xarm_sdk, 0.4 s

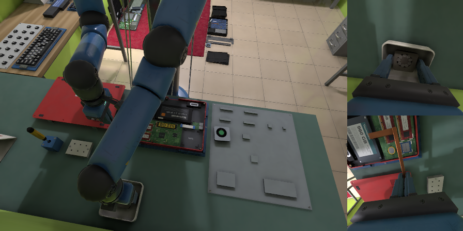R 441 -27 66, 0 0 -100, 99 15 0, 7. L 654 122 16, 0 0 -100, -14 99 1, 66. Base. Camera 681 287 633, -50 -14 -86, -30 95 2
right.set_servo_cartesian([441.5, -26.8, 65.6, -179.8, 0.0, 98.8])
right.set_gripper_position(62)
left.set_servo_cartesian([653.6, 122.1, 15.8, 179.7, -0.1, -172.2])
left.set_gripper_position(597)
base.move(0.0, 0.0, 0.0)

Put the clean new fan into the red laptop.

right.set_servo_cartesian([441.3, -26.9, 66.1, -179.8, 0.0, 98.8])
right.set_gripper_position(0)
left.set_servo_cartesian([652.6, 123.8, 40.4, 179.7, -0.1, -172.2])
left.set_gripper_position(586)
base.move(-0.1, 0.1, 0.0)
